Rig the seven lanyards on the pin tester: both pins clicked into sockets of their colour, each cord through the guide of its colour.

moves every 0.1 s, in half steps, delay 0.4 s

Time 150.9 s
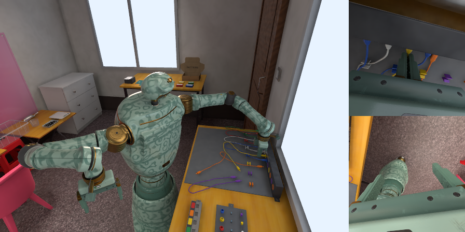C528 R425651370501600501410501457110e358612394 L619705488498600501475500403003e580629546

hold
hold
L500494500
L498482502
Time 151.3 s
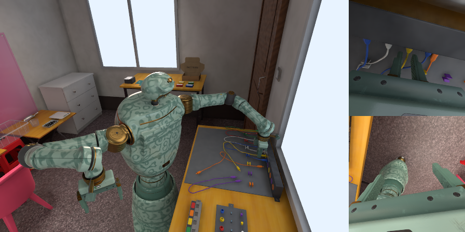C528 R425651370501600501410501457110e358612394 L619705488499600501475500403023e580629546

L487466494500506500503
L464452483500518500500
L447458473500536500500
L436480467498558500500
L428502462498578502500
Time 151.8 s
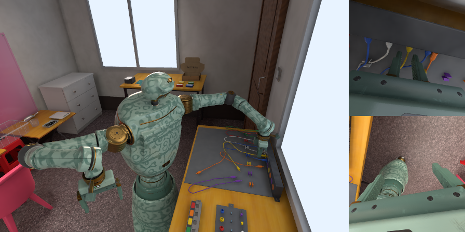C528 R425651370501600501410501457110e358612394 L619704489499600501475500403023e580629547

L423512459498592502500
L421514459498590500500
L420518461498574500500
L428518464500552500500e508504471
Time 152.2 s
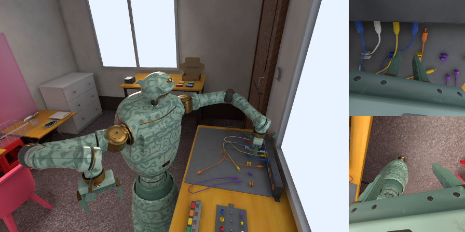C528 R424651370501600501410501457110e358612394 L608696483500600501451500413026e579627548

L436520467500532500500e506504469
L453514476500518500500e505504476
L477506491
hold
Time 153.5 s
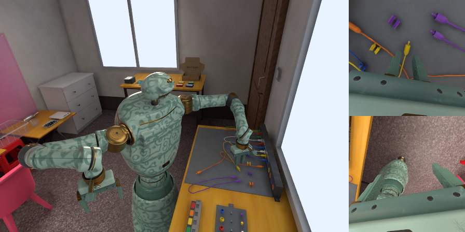C528 R424651370501600501410501457110e358612394 L582703469500600500403500475026e582630540

L499548506500506500500
L499548504
L500530502
L498514502
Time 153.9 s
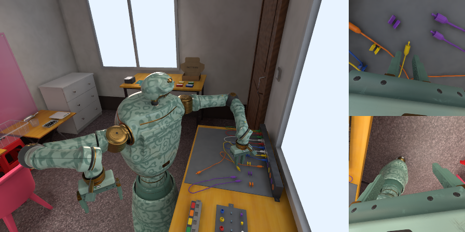C528 R424651370501600501410501457110e358612394 L582703469500600500403500475026e582630540

L498502500498500500500
hold
L500498500500500500474
hold
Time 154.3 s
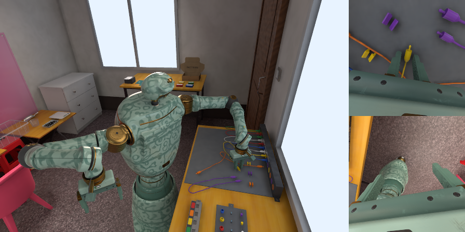C528 R425651370501600501410501457110e358612394 L582712470500600500403500477026e582634539

hold
hold
hold
hold
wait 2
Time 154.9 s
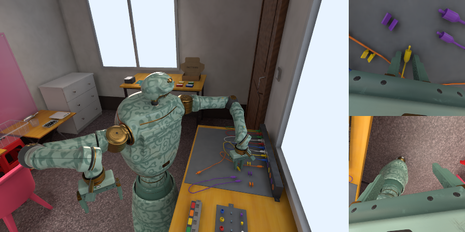C528 R424651370501600501410501457110e358612394 L582712470500600500403500477026e582634539

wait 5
L500498502
hold
hold
hold
L502462500496502501500
L508424499492508503500
L522396501481522504500
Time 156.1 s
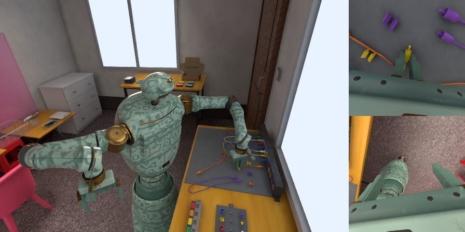C528 R424651370501600501410501457110e358612394 L582712470500600500403500477012e581634539

L540390501469538504500
L556426503457550504500
L566480505451554502500
L558532506460540497500
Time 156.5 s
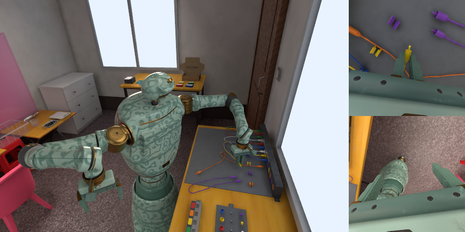C528 R424651370501600501410501457110e358612394 L583702470499600495402498482012e581631543

L542562506476520495500
L522572503490508497500
L506568501
L500542502
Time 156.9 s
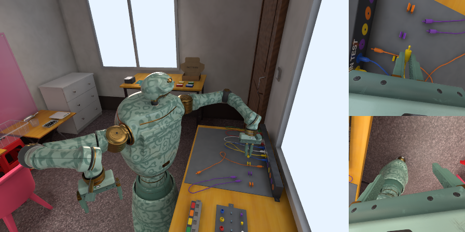C528 R424651370501600501410501457110e358612394 L595690471490594467402496519012e577630556

L498514502
hold
hold
L501516496e503498492
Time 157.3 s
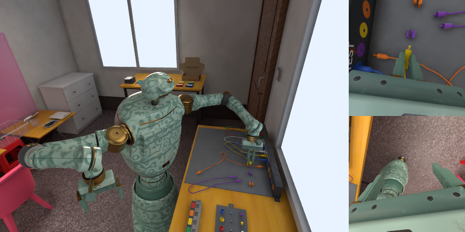C528 R425651370501600501410501457110e358612394 L599704471490592461403499525012e576635557

L499532494
L499530496
L500520500
L500510500
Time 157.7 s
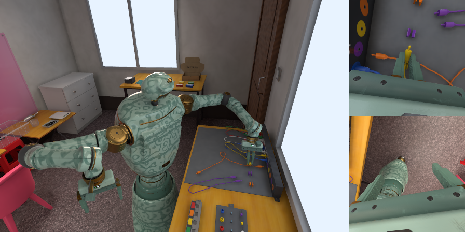C528 R424651370501600501410501457110e358612394 L599705471490592461403500524012e576635557

L500504498500498500500
L510500487502482500500
L520498474506462499500
L525494467512436500500
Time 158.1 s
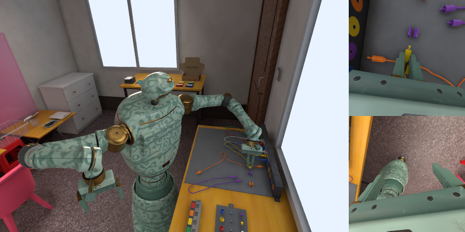C528 R424651370501600501410501457110e358612394 L599711470490592461403500525012e577636555

L529486466516416500500
L529482468520408505500
L526482473521406509500e517478430
L525482481518404513500e516476427
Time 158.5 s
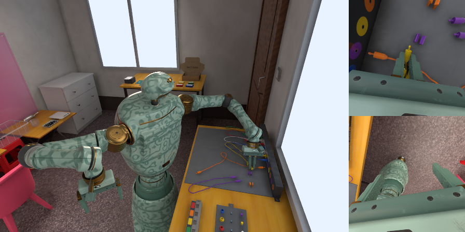C528 R424651370501600501410501457110e358612394 L602711467497593463400499505012e578636552

L524484487517402512500e511478431
L519490492514404514500
L515490494510414515500
L508494497505448511500
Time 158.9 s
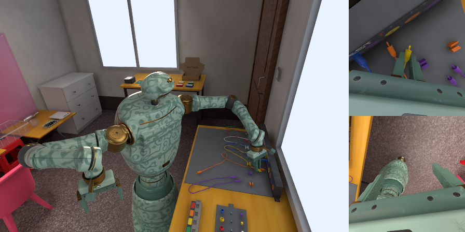C528 R424651370501600501410501457110e358612394 L607708461511597478414498448012e581634540

L502498498501482504500
hold
hold
L506498501500498500500
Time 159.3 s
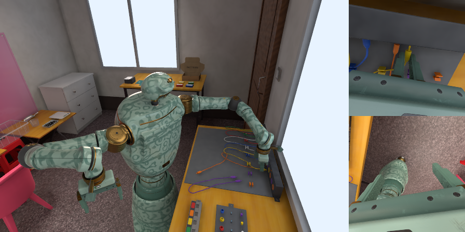C528 R425651370501600501410501457110e358612394 L612705458508600497472499404012e583630527

L510498501
L512500498
L513500496
L517498496500500498500
L521498495501500496500
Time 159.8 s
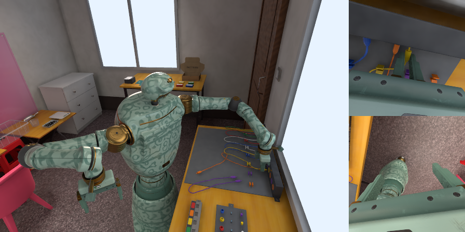C528 R424651370501600501410501457110e358612394 L612705458507600498476500403012e583630525

L527500494499500494500
L527500494497500492500
hold
hold
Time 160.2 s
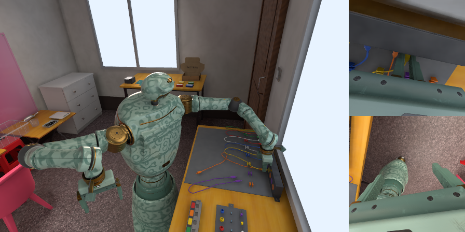C528 R424651370501600501410501457110e358612394 L615705458507600498476500403012e583631523

hold
L506500499498498498500
L498500502500500498500
L496500501500500498500
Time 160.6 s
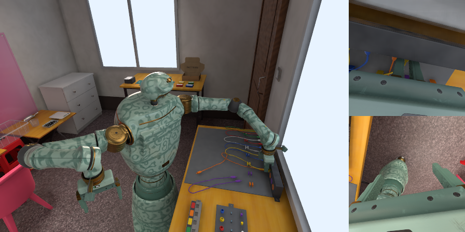C528 R424651370501600501410501457110e358612394 L617705457509600498476500403012e583631522

hold
hold
hold
L498500502500500502511
hold
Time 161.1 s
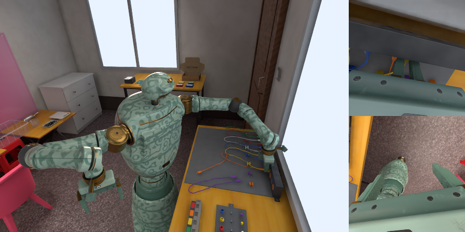C528 R425651370501600501410501457110e358612394 L617705457509600498476501403012e583631523

L498500502500500500500
hold
L500496500
L498486502
L494474503
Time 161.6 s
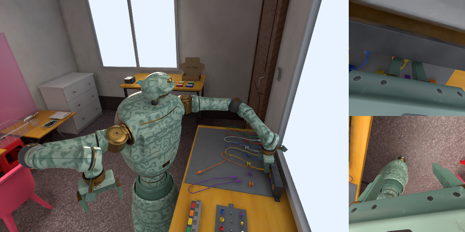C528 R425651370501600501410501457110e358612394 L617705457509600498476500403023e583631523

L471460518500506502497
L444454539501514504500
L417482560505534511500
L400516569506550515500
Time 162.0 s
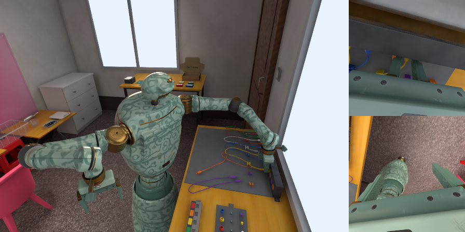C528 R425651370501600501410501457110e358612394 L616704457509600498476500403023e583630523

L406530566504538513500e489506565
L424526554503520506500
L456514530
L482506512
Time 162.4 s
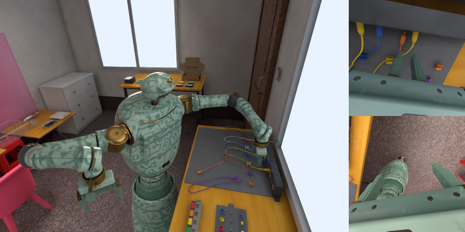C528 R424651370501600501410501457110e358612394 L606697465506600498464500407020e583627534

hold
hold
L500518500500498502500
L500538500500496502500
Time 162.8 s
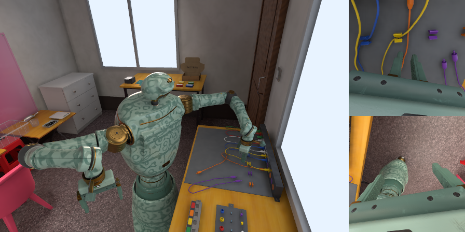C528 R424651370501600501410501457110e358612394 L590702475501600499447500415020e580628545

L500542502
L500534502
L500524500500500498500
L500518500
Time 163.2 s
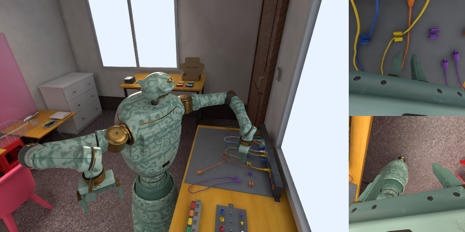C528 R424651370501600501410501457110e358612394 L590704476500600500447500415020e580629545

hold
hold
L500500500500500500480
hold
